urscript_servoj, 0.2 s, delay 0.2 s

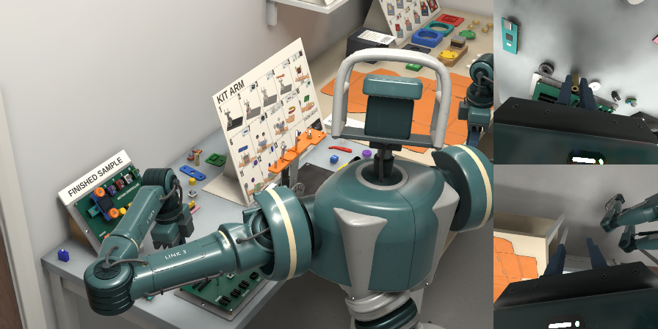R joints 93 96 -63 125 -72 115 -24, 271 -411 959, 0 0 -100, -84 55 0, 40. L joints 124 97 -121 133 -79 95 88, 266 341 828, -12 -16 -98, 77 -64 1, 15. Torso joints 252. Base. Camera -1003 693 1935, 78 -31 -54, -37 -93 0
servoj([1.6281, 1.6829, -1.0944, 2.1776, -1.2533, 2.0024, -0.4272]) # right
rq_move(162) # right
servoj([2.1698, 1.6852, -2.1131, 2.3188, -1.3836, 1.6527, 1.5400]) # left
rq_move(220) # left
set_torso([0.252])
set_base([0.000, 0.000, 0.0000])

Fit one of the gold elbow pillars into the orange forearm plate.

servoj([2.1762, 1.6797, -2.0993, 2.3165, -1.3670, 1.6684, 1.5463]) # left
rq_move(254) # left
